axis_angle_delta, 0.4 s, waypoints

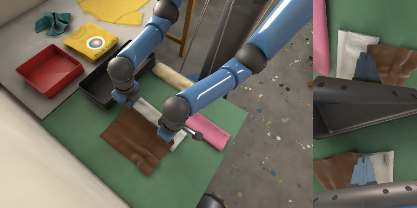R 559 -98 848, 1 0 -100, -100 -2 -1, 2. L 556 113 847, 1 0 -100, 100 2 1, 2. Base. Camera 750 210 1503, -36 -30 -88, -66 75 1

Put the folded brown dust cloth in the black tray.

right position: 7.9 0.6 4.1; rotation: 0.08 -0.99 0.08 6.0; gripper: 0.4
left position: 7.7 0.5 4.0; rotation: 0.12 -0.98 0.15 6.3; gripper: 0.4
base: 0.0 0.0 0.0
